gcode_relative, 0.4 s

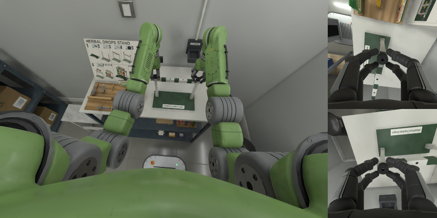R 593 -169 228, 0 0 -100, 7 100 0, 16, tips 18 -16 147, 18 16 147, -18 16 147, -18 -16 147. L 598 93 229, 0 -1 -100, 99 15 0, 16, tips 18 16 147, 18 -16 147, -18 -16 147, -18 16 147. Base. Head 4 63. Camera 97 4 795, 44 3 -90, 7 -100 0

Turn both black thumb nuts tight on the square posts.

T1 G91 G1 X0.0 Y0.5 Z0.6 A-0.1 B0.1 C45.6 S16.4
T2 G91 G1 X-0.3 Y0.5 Z-0.1 A0.0 B0.2 C45.7 S16.6
